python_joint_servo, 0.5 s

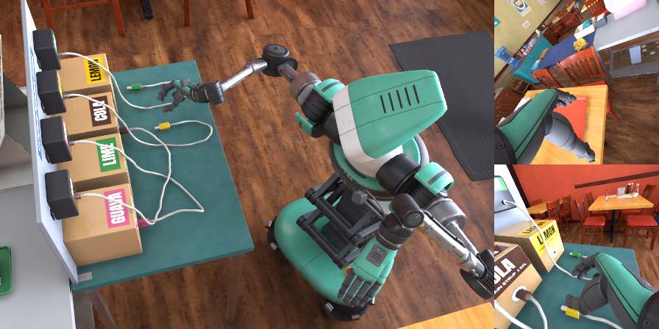R joints 146 112 -115 125 -151 94 -49, 449 -601 106, 64 -26 -72, -37 -93 1, 39, tips 15 20 124, 23 73 126, 6 73 126, -10 40 66, -22 39 60. L joints 145 62 -78 107 88 -108 55, 487 269 321, 0 0 -100, -97 -24 0, 96, tips 15 12 123, 21 -106 124, 4 -106 125, -13 -107 122, -28 -104 102. Torso joints 112. Base. Camera 1030 405 1457, -40 -39 -83, -77 64 6
right.servo_j([2.541, 1.958, -2.015, 2.178, -2.634, 1.640, -0.849])
right.gripper.move(0.039)
right.move_thumb(0.015, 0.020, 0.124)
right.move_index(0.023, 0.073, 0.126)
right.move_middle(0.006, 0.073, 0.126)
right.move_ring(-0.010, 0.040, 0.066)
right.move_little(-0.022, 0.039, 0.060)
left.servo_j([2.532, 1.084, -1.363, 1.862, 1.536, -1.880, 0.960])
left.gripper.move(0.096)
left.move_thumb(0.015, 0.012, 0.123)
left.move_index(0.021, -0.106, 0.124)
left.move_middle(0.004, -0.106, 0.125)
left.move_ring(-0.013, -0.107, 0.122)
left.move_little(-0.028, -0.104, 0.102)
torso.move(0.112)
base.move(0.000, 0.000, 0.000)

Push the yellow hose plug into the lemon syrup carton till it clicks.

right.servo_j([2.462, 2.101, -2.022, 2.239, -2.705, 1.520, -0.847])
right.move_thumb(0.015, 0.019, 0.124)
right.move_index(0.023, 0.073, 0.125)
right.move_little(-0.021, 0.039, 0.060)
left.servo_j([2.533, 1.084, -1.362, 1.863, 1.535, -1.880, 0.960])
